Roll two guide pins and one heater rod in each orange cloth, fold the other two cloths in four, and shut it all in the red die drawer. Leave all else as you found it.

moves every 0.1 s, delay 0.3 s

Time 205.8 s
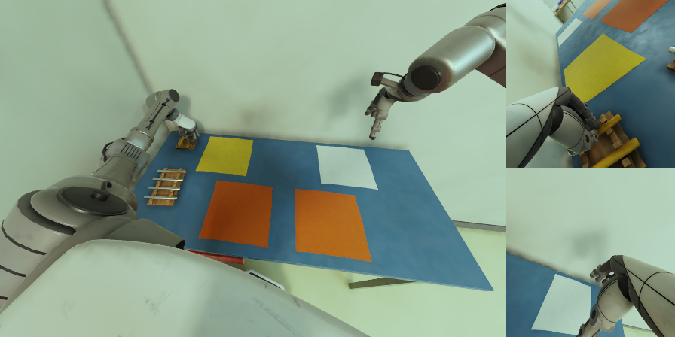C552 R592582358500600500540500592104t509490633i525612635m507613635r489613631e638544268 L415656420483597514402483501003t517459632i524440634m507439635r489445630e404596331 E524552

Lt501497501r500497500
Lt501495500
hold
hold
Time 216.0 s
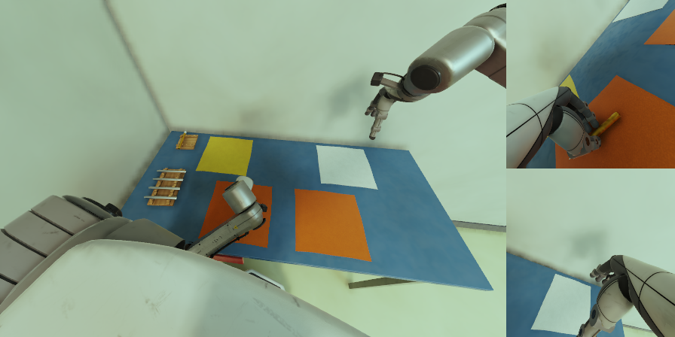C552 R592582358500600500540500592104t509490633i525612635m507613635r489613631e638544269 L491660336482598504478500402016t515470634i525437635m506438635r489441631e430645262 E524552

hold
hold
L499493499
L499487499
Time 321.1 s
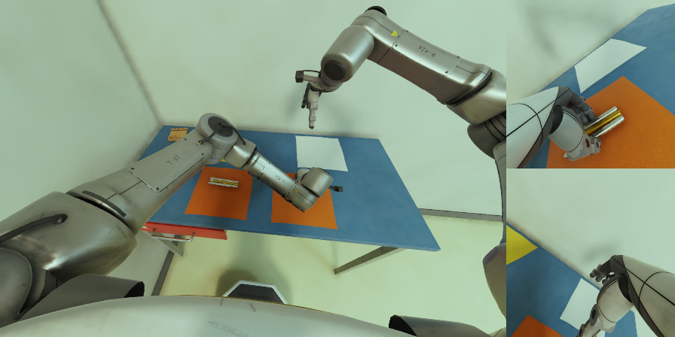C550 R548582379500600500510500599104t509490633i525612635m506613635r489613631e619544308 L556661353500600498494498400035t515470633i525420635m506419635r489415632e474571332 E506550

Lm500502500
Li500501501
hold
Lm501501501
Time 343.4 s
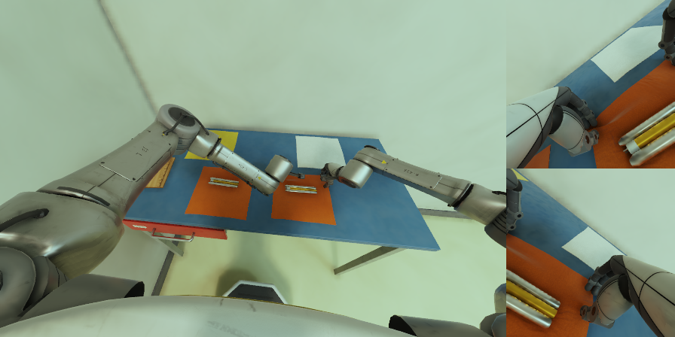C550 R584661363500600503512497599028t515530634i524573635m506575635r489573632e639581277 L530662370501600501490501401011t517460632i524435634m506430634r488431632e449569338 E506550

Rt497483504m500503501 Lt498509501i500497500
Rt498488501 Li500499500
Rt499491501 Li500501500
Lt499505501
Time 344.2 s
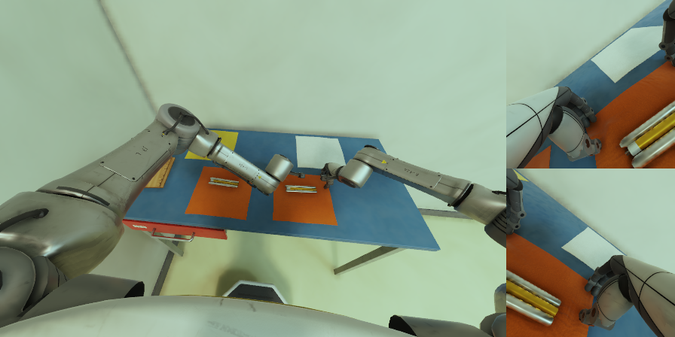C550 R584661364500600503511497599033t514524635i525573636m506573636r489573632e639581278 L530662370501600501490501401031t515473634i525426635m507426635r488427632e449568338 E506550

Rt500503500 Lt500499500
Ri500501500m500501500r500501500 L499500499t500499500r500499500
R499501500499500500500t500502500 L500501500500500500500t500497500i499501500m500501500r500501500
R499502500498500500500t500502500 L500502500499500500500t501490498i499505499m500503499r500505500
R499503500498500500500t500502500 L500503499t501487497i499506499m500504499r500506500
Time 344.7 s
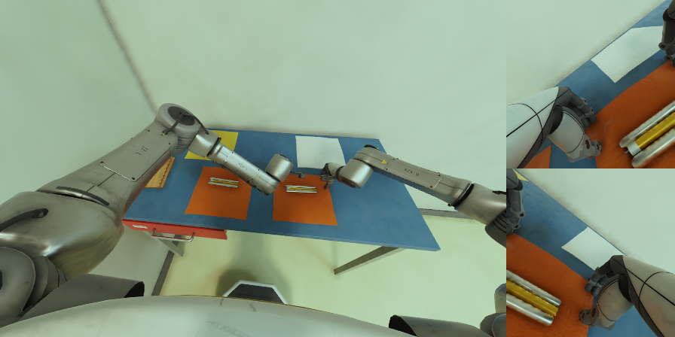C550 R584661363500600503512497599033t514524635i525573636m506573636r489573632e639581277 L530662370501600501490501401033t514475634i525426635m507426635r488427632e448568338 E506550

R498503501t500503500 L500503499499500500500t501492498r500505500
R498503500499500500500t501503499 Lt500498500i500501500r500503500
Lt499502501r500502500
Rt501504499i501499500m500499500r500498500 Lt499502501r500502500
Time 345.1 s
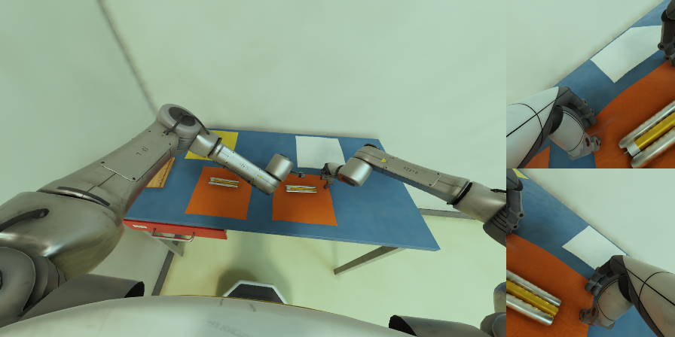C550 R584661364500600500512500599033t514525635i525574635m506574635r489574632e638581279 L530662370500600500489500401019t516466633i524431634m506429635r488431632e449569338 E506550

R499503499t500504500i500498500r500496500 Lt499501500m500501500
Rt501516496i500492498m500496499r500495500
Rt503527491i499486495m500493497r500496500 Lt499502501m500500501r500501500
Rt503530488i498483494m500491497r500497500 Lm500500501
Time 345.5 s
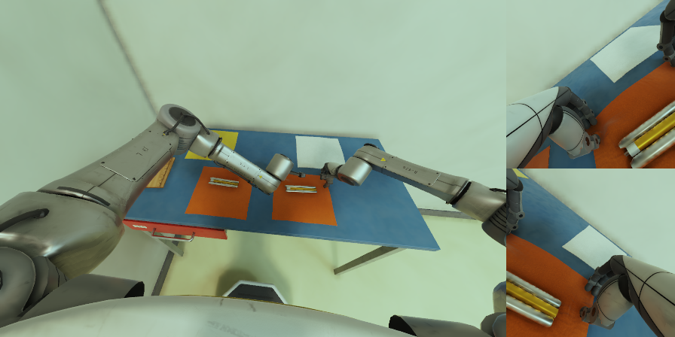C550 R584662364500600500512500599028t515529634i525573635m506573635r489573632e638581279 L531662370500600500489500401018t516466633i524432634m506430634r489434632e449569338 E506550

Rt501521491i498487496m500493498r500497500 Lt500495499i500503500m500502500
Rt500515494m500495499 Lt501487496i500507498m500504499r500501500
Rt501516493i499487496m500495499r500497500 Lt502476491i499514496m500508497
Rt501517492i499486495m500494498r500497500 Lt502474489i498515495m500508497r500502500
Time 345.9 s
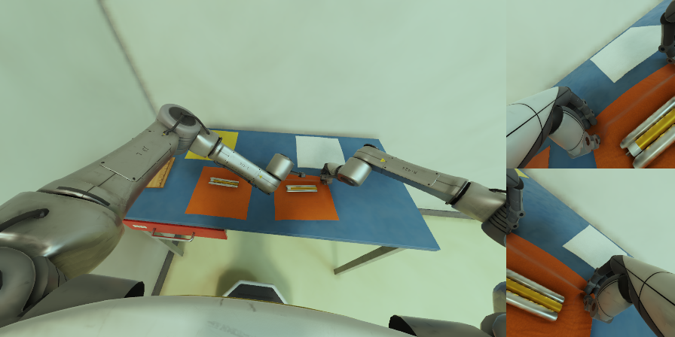C550 R584662364500600500512500599002t519547629i524565633m506566633r489568632e638581279 L531662370500600500489500401018t516466633i524432634m506431635r489435632e449568338 E506550

Rt501518491i499485495m500493498r500497500 Lt501481491m500507498r500502500
Rt501518492r500497500 Lt500485493i499511496r500503500
Rt501517493 Lt500489495i499510496r500503500
Rt501515494i498488496m499494499r500498500 Lt499493498i499509498m500501501r500503500
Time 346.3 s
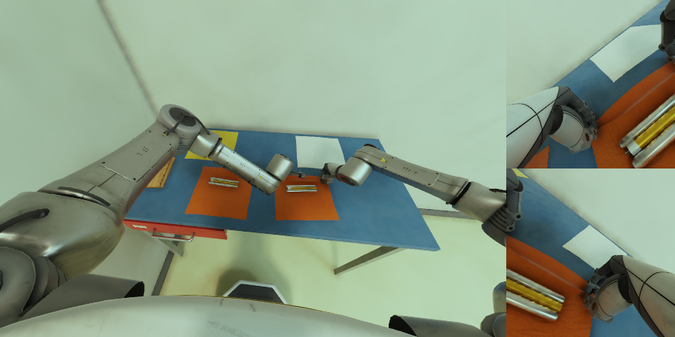C550 R584662364500600500512500599001t519548629i524564633m507565633r489565632e638581279 L531663370500600499489499401000t519450628i524441632m506440632r489436632e449569338 E506550

Rt500511496i498490497m499495499r500498500 Lt499498500i499505499m500500502r500503500
Rt499506498i498492498m499496499 Lt498502502i500503500m500499502
Rt499502500i499495499m500498500r500498500 Lt498503502i500502500r500503500
Rt499499501i499497500 Lt498504502i500501501m500499501
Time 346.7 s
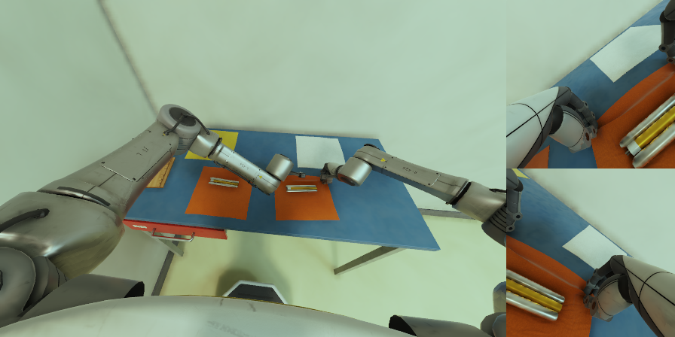C550 R584662364500600500512500599000t518548630i525563634m507564634r489562632e638581279 L531662370500600499489500401000t519450629i524441633m506442632r489440632e449569338 E506550

Rt499498501i500499500m500499500 Lt498505502i500500501m500499501
Rt499498501r500499499
Rt499497501 Lr500501500
Rt499503499i500498499m500499500 Lt499499500i500502499m500501500
Rt501516494i499491497m500495499 Lt501486494i499509496m500505498
Rt503529485i498484493m500492496 Lt503473486i497516492m499509496
Rt504532482i497482492m500491496 Lt503470483i497518491m499509495
Rt504532483i497481492m500490496r500499500 Lt503471484r500501500
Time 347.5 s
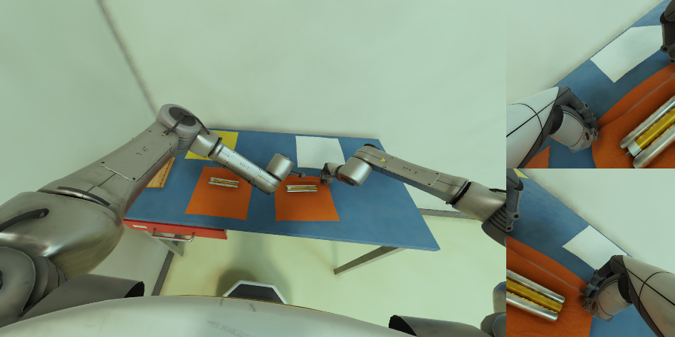C550 R584662364500600500512500599002t518543632i524561634m506562634r489559631e638581279 L531662370500600500489500401000t518454632i524442634m506441634r489444632e449569338 E506550

Rt504531483 Lt503472484i499520491m500505498
Rt503526485m499490496r500498500 Lt503473484
Rt503527484m499488495r500497500 Lt503473484i497522490m500504499r500501500
Rt503527485i492487494 Lt503474485r500502500
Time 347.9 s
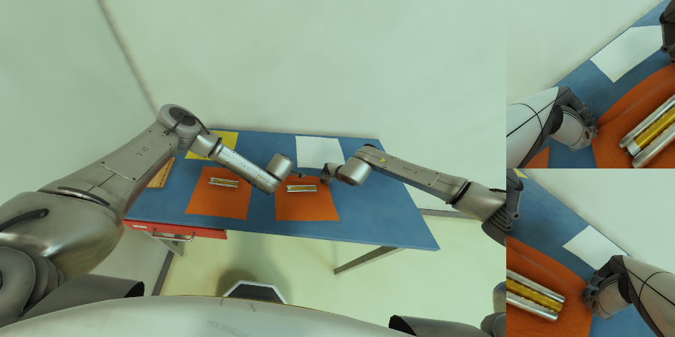C550 R583662364500600500512500599000t519551630i525557633m507561634r489559631e638581279 L531662370500600500489500401000t519450630i522442634m505448631r489444632e449569338 E506550

Rt503526485 Lt503474485m500504498
Rt503526485i492486493m499487495 Lt503473484
Rt503526485i492483492r500499500 Lt503473484i495523489
Rt503526485 Lt503473484r500501500
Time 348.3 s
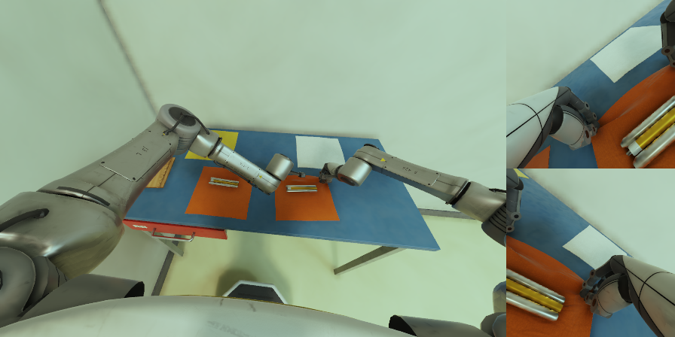C550 R584662364500600500512500599000t519553630i530555633m506561634r489556631e638581279 L531662370501600500489500401000t519448630i526442635m506450631r489446632e449569338 E506550

Rt503526484m500487494 Lt503473484i495523489m500503499
Rt503526484r500499500 Lt503473484
Rt503526484 Lt503473484
R500500499t503526484 L499500499t503473484i495524489
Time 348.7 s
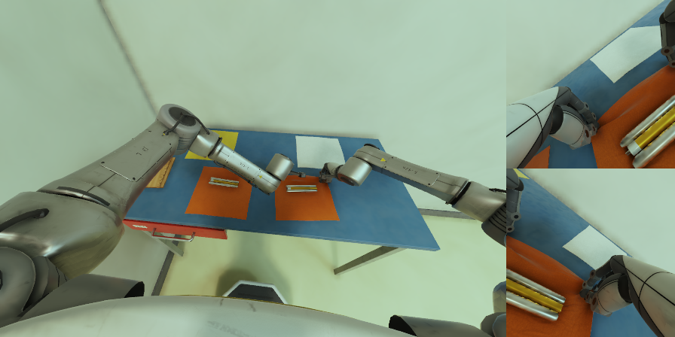C550 R583662364500600500511500599000t520554630i530555633m505561635r489555631e638581279 L531662370501600500489500401000t519447630i524441635m506451631r489447632e449569338 E506550

R500497498t503526484 L499498498t503472484m500504498r500501500
R499495498t503525484 L499495497t503473484
R499492498t503525484 L499493497t503472483
R499491498t502525485m500487494 L498491497t503472483i493524488
R499491498t502525485 L498492497t503472483m499504498
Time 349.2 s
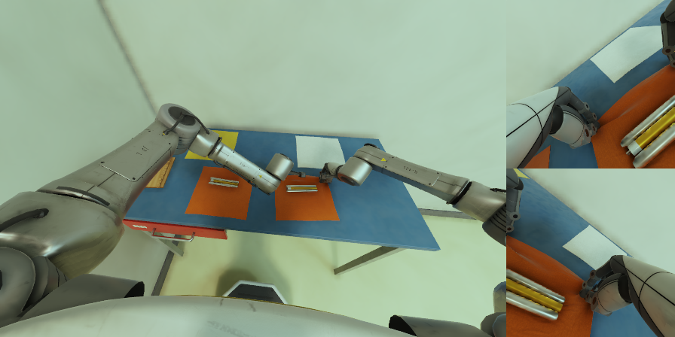C550 R584661364500600499512501599000t520555629i530555634m505561635r489554631e638580279 L531662370500600499489499401000t519447630i526442636m506451631r489448632e449568338 E506550

R499492499t502524485 L499493497t503472483
R499493499t502523485i491484492m501488494r500499500 L499493497t503472483
R499493498t502523485 L499492498t503472483i493525488m500504498
R498493498t502523486i491482492 L499493498t503473483
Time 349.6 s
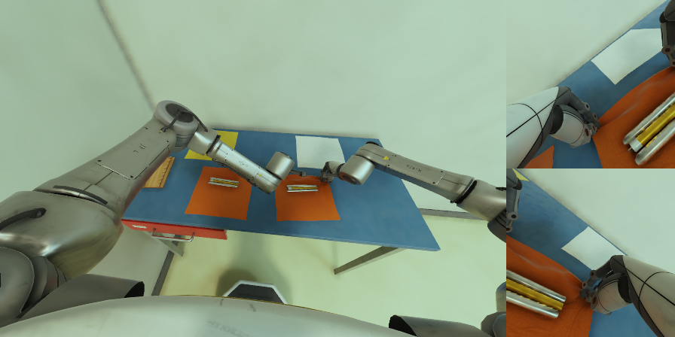C550 R583658363500600499512501599000t520557629i530555634m505559635r489554631e639579278 L530659369500600499489499401000t519446630i527442636m506451631r489449632e448566338 E506550

R498495498t502523486i494476489 L499495497t503472483r500498500
Rt502523485i494475488 L498498498t503472483r500496500e501498500
Rt502524485m499488494 Lt503472483i493526487e502499500
Rt502524485 Lt506473483m499503499
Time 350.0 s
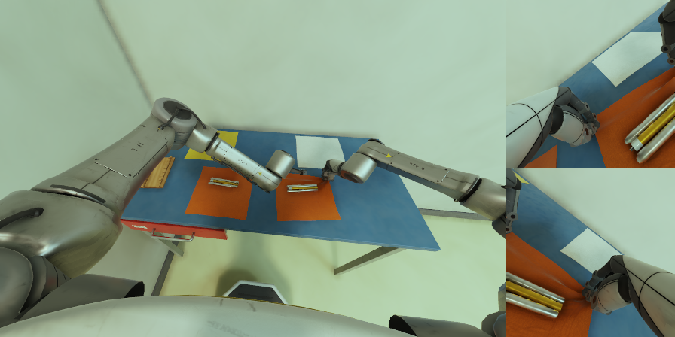C550 R583656363500600499512501599000t520557629i527561636m506558635r489553631e639577278 L530656368500600499489499401000t519446630i526441636m506453631r489449632e447565339 E506550

Rt502524485 Lt505479487i495522490m499501500
Rt502524485 Lt503487492i495516493m500499501
Rt502524485m501492496 Lt501495496i498512496m501496502
Rt502524485 Lt500503499i502508498m501494503
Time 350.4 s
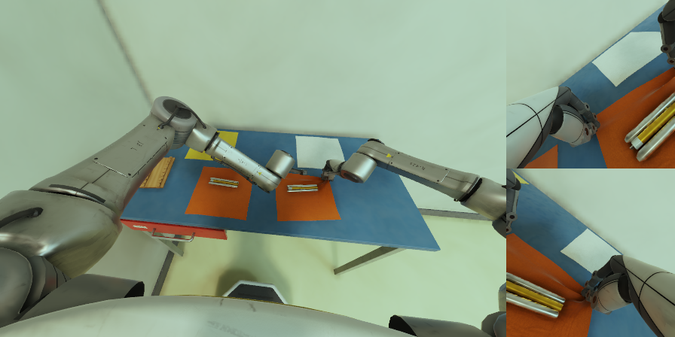C550 R583656363500600499512501599000t520557629i527560636m505557634r489553631e639577278 L530656368500600499489499401000t519446630i527441636m506453630r489445632e447564339 E506550

Rt502524485r500499500 Lt499508501i500503500m501493504
Rt502524485i493475488
Rt502524485
Rt502524485 Lt499507502i500499500m500491504r500497500
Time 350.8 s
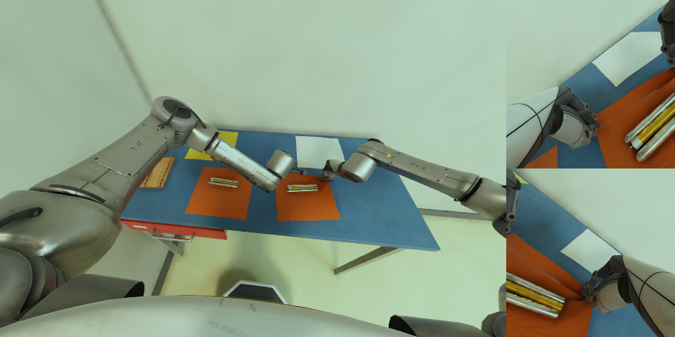C550 R583656363500600499512501599000t520558629i527560636m505552633r489553631e639577278 L530656368500600499489499401000t519449630i527442636m506453631r489445632e447564339 E506550

Rt502524484 L500500500t497517502i501487502m500486503r500489500
Rt502524484 L500501501t495527502i502480501m500474503r500477501
Rt502524484 L501501501t496524501i500479500m500475501r500482500
Rt502524485 Li499487498r500488499
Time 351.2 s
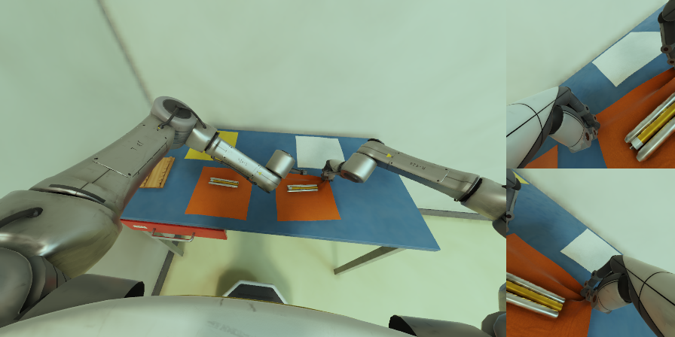C550 R583656363500600499512501599000t520558629i528559636m505553633r489552631e639577278 L530656368500600499489499401000t518452630i526442637m506451632r489444632e447564339 E506550

Rt502524485 L501500500t499505501i498494498r500494499
Rt502524485 L500501501
Rt502524484m500493496 L500501501499499500500t500499501i499500500
Rt502524484 L500500501
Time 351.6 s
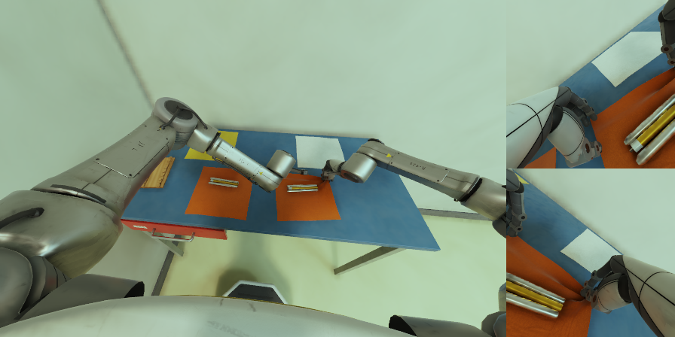C550 R583656362500600499512501599000t520558629i528559636m505553633r489552631e639577278 L531657368500600499489499401042t514479632i527421637m506422636r489424632e448565339 E506550

Rt502524484 L501500501i500501500
Rt502524484 L501500501t500499500
Rt502524484 L501501501i500501499
Rt502524484
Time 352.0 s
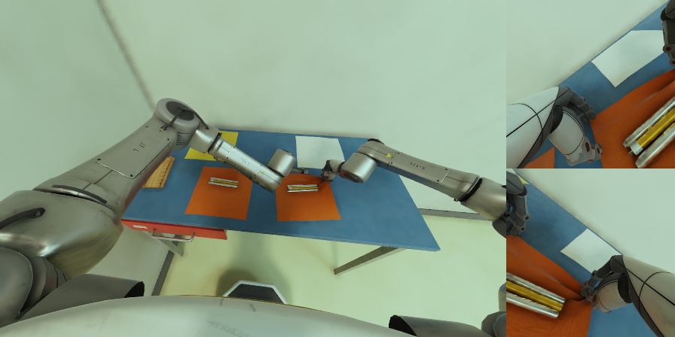C550 R583656363500600499512501599000t520558629i528559636m505553633r489552631e639577278 L531657369500600498490498400044t514480634i525419636m506420636r489420631e449565338 E506550

Rt502524484 L500501501
Rt502524484 L500501501
Rt502524484 L501500500
Rt502524484 L501500500
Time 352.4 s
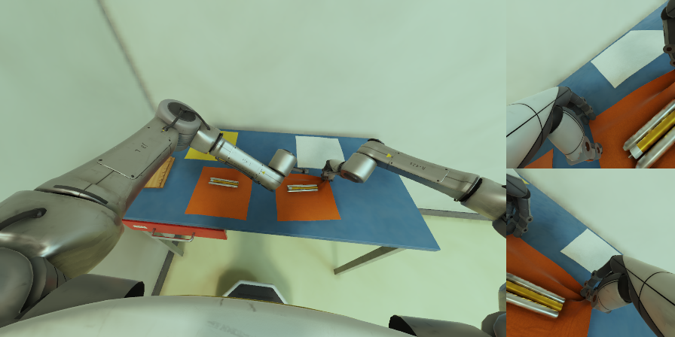C550 R583656363500600499512501599000t520558629i528559636m505553633r489552631e639577278 L532658370500600498490498400043t514479634i525420635m506420636r489420631e450566338 E506550

Rt502524484 L500500501
Rt502524484 L500500501
Rt502524484 L499500500
Rt502524484
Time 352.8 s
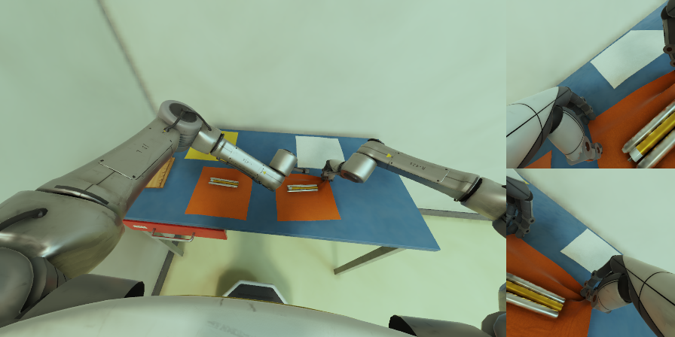C550 R583656363500600499512501599000t520558629i528559636m505553633r489552631e639577278 L533659371500600498490498400043t514479634i525420635m506420636r489420631e451566338 E506550

Rt502524484
Rt502524484
Rt502524484 L499500499
Rt502524484 L499502499
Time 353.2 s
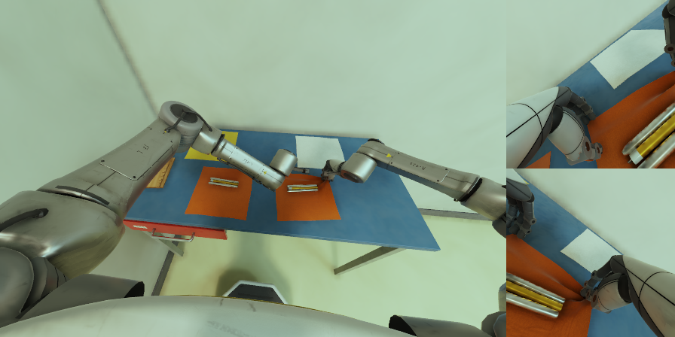C550 R583656362500600499512501599000t520558629i528559636m505553633r489552631e639577278 L533659371500600498490498400043t514479634i525420635m506420636r489420631e451567338 E506550

Rt502524484 L499503499
Rt502524484 L499503499
Rt502524484 L499503499
Rt502524484 L499503499
Rt502524484 L499502499
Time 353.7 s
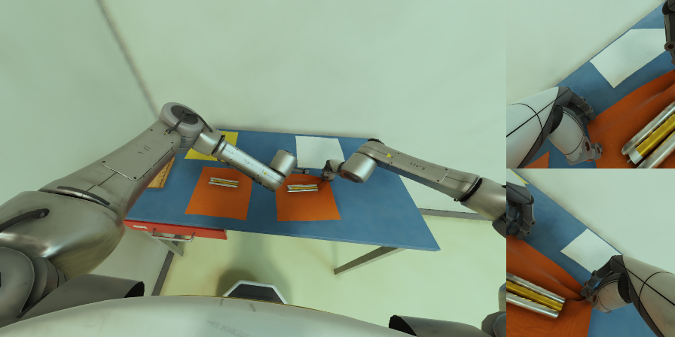C550 R583656362500600499512501599000t520558629i528559636m505553633r489552631e639577278 L533660371500600498490498400043t514479634i525420635m506420636r489420631e451568338 E506550

Rt502524484 L499502499
Rt502524484 L499502499
Rt502524484
Rt502524484 L499501498499500500500
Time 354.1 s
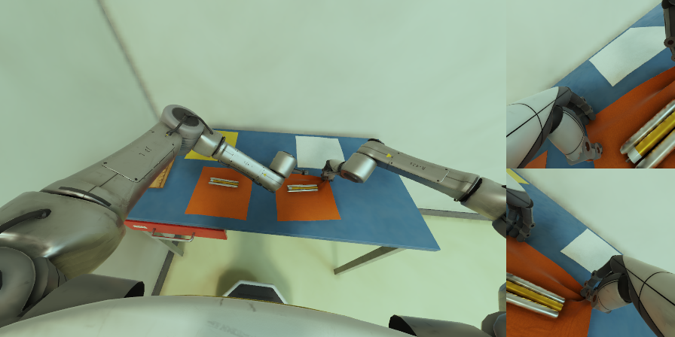C550 R583656363500600499512501599000t520558629i528559636m505553633r489552631e639577278 L533662371500600498490498400043t514479634i525420635m506420636r489420631e451569338 E506550

Rt502524484
Rt502524484 Lt500501500m501500500
Rt502524484 Lt500497500i500502500m500502500r500502500
Rt502524484 L499501497t501486498i499508499m500504499r500505500
Rt502524484 Lt503471493i498516497m500508498r500506500
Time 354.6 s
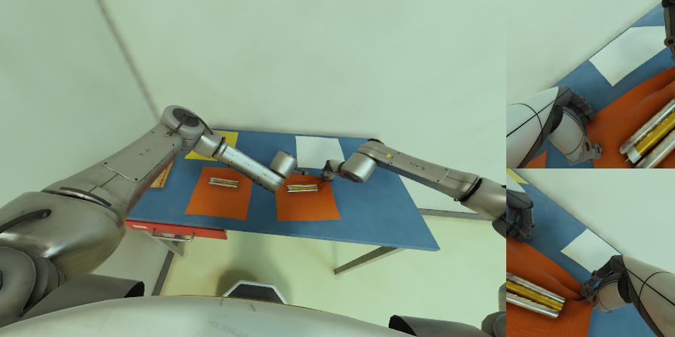C550 R583656363500600499512501599000t520558629i528559636m505553633r489552631e639577278 L533662371500600498490498400043t514479634i525420635m506420635r489420631e451569338 E506550

Rt502524484 L498500496t504460485i498523493m500513496r500505500
Rt502524484 Lt503468487i498520494m500512497r500505500
Rt502524484 L499499497t500485494i499511497m500509498r500507500
Rt502524484 L499499496t498497500i499509498m500504500r500507500e503498500
Rt502524484 Lt497502502i500506499m500502501r500507500
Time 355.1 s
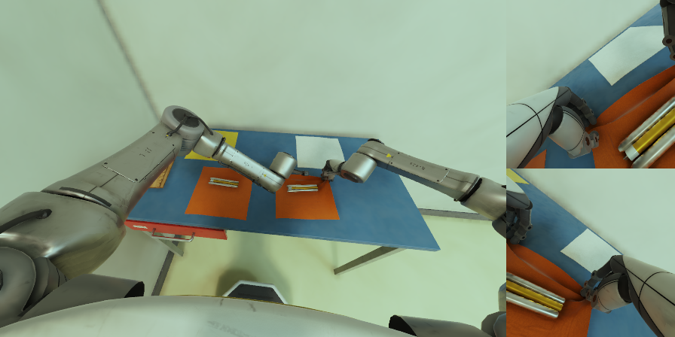C550 R583656363500600499512501599000t520558629i528559636m505553633r489552631e639577278 L533662370500600498490498401006t518454628i523436632m507428633r489426631e451569337 E506550

Rt502524484 L499499497t497504502i500504499m500500501r500503500
Rt502524484 L499498497t497510505i501498501m500498502r500499500
Rt502524484 L499498497t497516506i501494502m500496502r500497500
Rt502524484 L498498497t497514506i501493503m500496503r500498500
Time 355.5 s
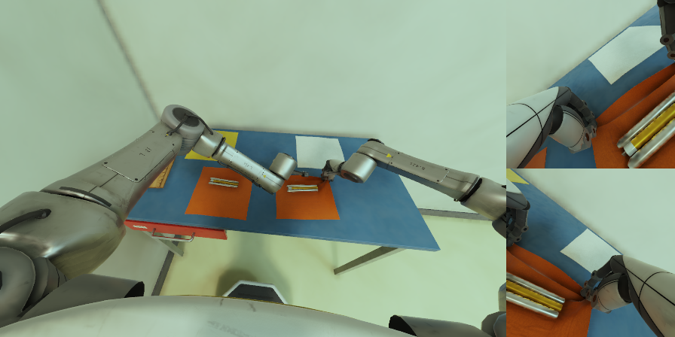C550 R583656363500600499512501599000t520558629i528559636m505553633r489552631e639577278 L533662369500600498490498400000t520447627i523439633m506436632r489433631e451569338 E506550

Rt502524484 L498499497t498507503i501495502r500501500
Rt502524484 L499499497t500496500i500501500m500501500r500505500
Rt502524484 L499500497t501484495i499508497m500505498r500505500
Rt502524484 L499500497t502477492i498513496m500507497r500504500
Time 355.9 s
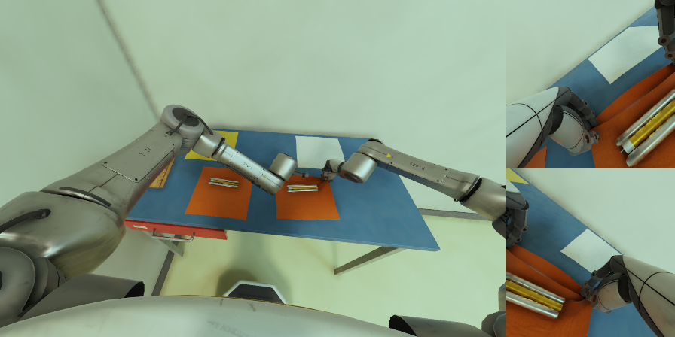C550 R583656363500600499512501599000t520558629i528559636m505553633r489552631e639577278 L533662368500600497490498401012t517462633i525434635m507433635r489432631e451569338 E506550

Rt502524484 L498499497t501483494i499509497
Rt502524484 Lt500490496r500501500
Rt502524484 Lt500493497i499506498m500501500r500502500
Rt502524484 Lt499497499i499504499m500500501
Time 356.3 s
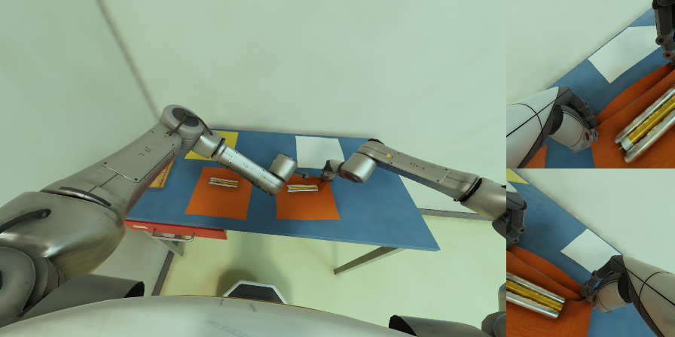C550 R583656363500600499512501599000t520558629i528559636m505553633r489552631e639577278 L533662368500600498490498401000t518453631i524438634m507436634r489437631e451569338 E506550

Rt502524484 Lt499500500i500502500m500499501
Rt502524484 Lt499502501i500501500
Rt502524484 Lt499503501m500499501r500501500
Rt502524484 L500500499t499504502i500501500m500499501
Rt502524484 Lt499504502i500500501
Rt502524484 Lt499504501
Rt502524484 Lr500501500
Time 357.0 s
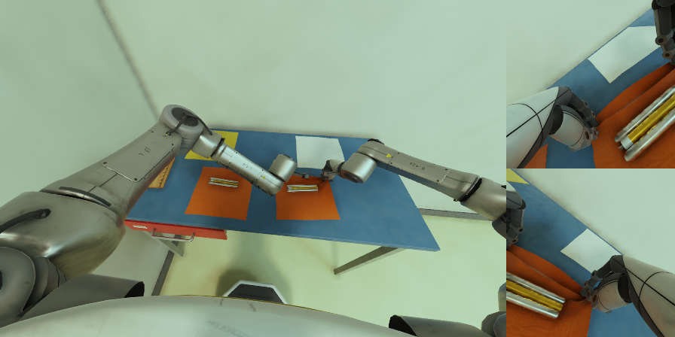C550 R583656363500600499512501599000t520558629i528559636m505553633r489552631e639577278 L533662367500600497490498401001t518454632i524437634m507437634r489440631e451569338 E506550

Rt502524484 Lt500501500
Rt502524484
Rt502524484 Lr500501500
Rt502524484
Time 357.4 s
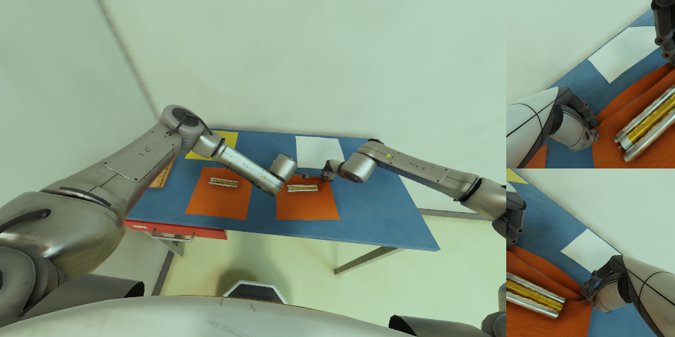C550 R583656363500600499512501599000t520558629i528559636m505553633r489552631e639577278 L533662367500600498490498401005t517458633i524438635m507437635r489441631e451569338 E506550

Rt502524484
Rt502524484 Lt500499500m500501500
Rt502524484 Lt500494499i500503499m500502500
Rt502524484 Lt501488496i499506498m500504499
Rt502524484 Lt501485495i499508497m500504498
Rt502524484 Lt501487495m500504498r500501500
Rt502524484 Lt501488495
Rt502524484 Lt501488495
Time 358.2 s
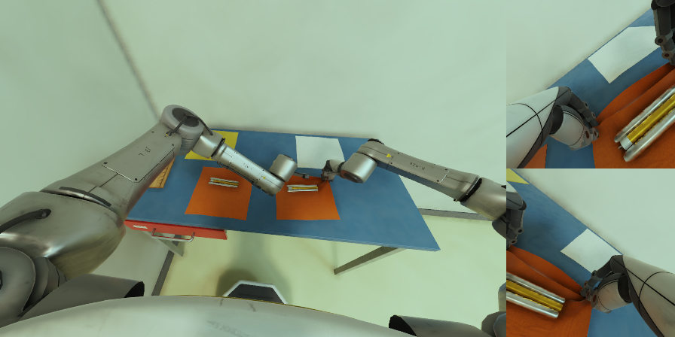C550 R583656363500600499512501599000t520558629i528559636m505553633r489552631e639577278 L533662367500600498490498401000t518454633i524439635m507440634r489442631e451569338 E506550

Rt502524484 Lt501488495
Rt502524484 Lt501488495
Rt502524484 Lt501488495
Rt502524484 Lt501488495
Rt502524484 Lt501488495
Rt502524484 L499497498t501488495
Rt502524484 L499495496t501488495
Rt502524484 L499493496t501488495i499508497
Rt502524484 L498493496t501488495
Rt502524484 L498493496t501488495
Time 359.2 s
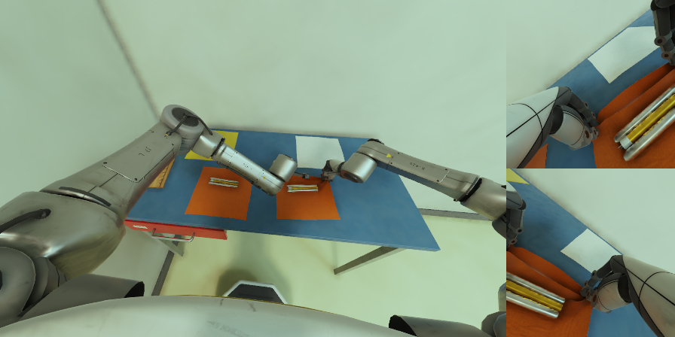C550 R583656363500600499512501599000t520558629i528559636m505553633r489552631e639577278 L533662367500600497490498401000t518454633i524439635m507440634r489443631e451569338 E506550

Rt502524484 L498493496t501488495
Rt502524484 L499493496t501488495
Rt502524484 L499494495t501488495
Rt502524484 L499494495t501488495
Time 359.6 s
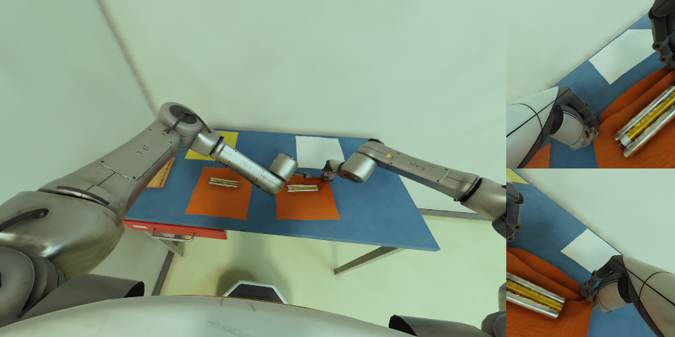C550 R583656363500600499512501599000t520558629i528559636m505553633r489552631e639577278 L533659365500600498490498401000t518453633i525439635m507441634r489443631e450567338 E506550

Rt502524484 L499494496t501488495
Rt502524484 L499495498t501488495e503495501
Rt502524484 Lt501488495
Rt502524484 Lt501488495
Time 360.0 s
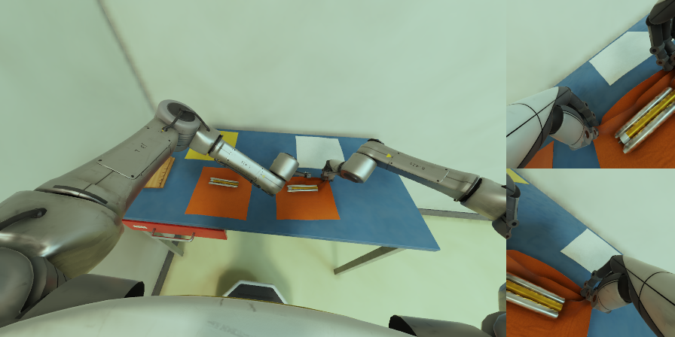C550 R583656363500600499512501599000t520558629i528559636m505553633r489552631e639577278 L533657364500600498490498401000t518453633i525439635m507441634r489443631e450566338 E506550

Rt502524484 Lt501488495
Rt502524484 Lt501488495
Rt502524484 L498499498t501488495
Rt502524484 Lt501488495
R500498496500499500500t502524484 L497499496500499500500t501488495
R501497493500497500500t502524484 L496498493500498500500t501488495
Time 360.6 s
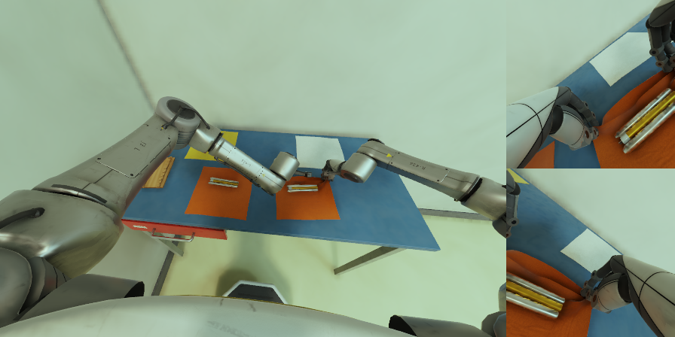C550 R583656363500600499512501599000t520558629i528559636m505553633r489552631e639577278 L533656364500600497490497401000t518453633i525439635m507441634r489443631e450564339 E506550

R502497492501496500500t502524484 L496497491501498500500t501488495
R501498491501496500500t502524484 L496498491501498500500t501488495
R500499491500497500500t502524484 L496499491500498500500t501489495
R500499491500498500500t502524484 L497498491500498500500t501489495
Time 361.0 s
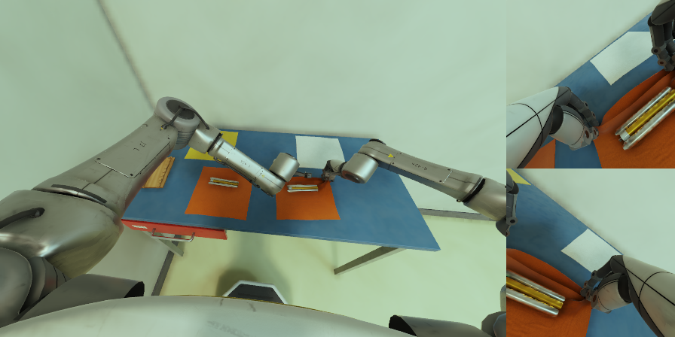C550 R584655361500600499510501600000t520558629i528559636m505553633r489552631e640576277 L532656362500600497492497400000t518453633i525439635m507441634r489443631e449564338 E506550

R500499492t502524485 L497498491500498500500t501489495
R500499492t502523485 L498499490t501489496
R499499491t502523485 L499500491t501488496
R499499491t502523485 L499500491t501488496
